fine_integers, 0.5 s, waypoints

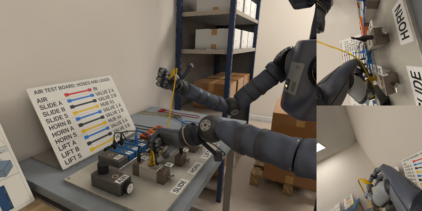R 563 87 1134, -32 94 5, 82 26 51, 0, tips 18 38 106, 19 59 108, 6 45 63, -10 43 56, -22 41 51. L 599 307 910, 73 33 -59, -43 90 -3, 4, tips 18 -33 106, 18 -62 107, 6 -43 70, -10 -41 64, -21 -39 57. Base. Camera 449 938 1251, 18 -95 -25, -98 -19 0
56297,8700,113373,-5894,-15911,-13826,0,1799,3832,10594,1852,5865,10786,647,4450,6300,-993,4305,5586,-2164,4143,5129,59945,30686,90965,-4987,21593,2118,449,1764,-3285,10634,1791,-6187,10738,626,-4280,7040,-1036,-4058,6366,-2125,-3945,5678,0,0,0

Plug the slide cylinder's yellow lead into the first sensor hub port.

56301,8657,113400,-5895,-15917,-13812,0,2058,5785,9283,2249,3969,9393,646,4401,6365,-1024,4250,5597,-2099,4077,5178,59540,30474,91062,-5090,22048,2069,1279,1718,-2903,10600,1717,-6582,10740,626,-4317,7418,-1047,-4067,6484,-2125,-3945,5878,1,1,-2
